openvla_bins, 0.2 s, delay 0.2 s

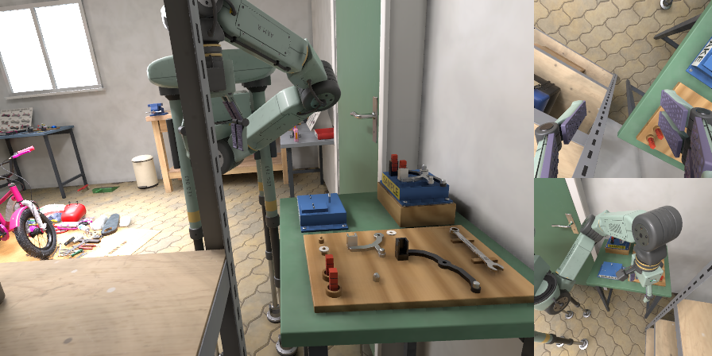R -94 -58 585, 9 95 31, 87 -22 44, 83. Base. Camera 1177, -9 -95 -31

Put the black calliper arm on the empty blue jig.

161 137 120 123 75 112 61 128 128 128
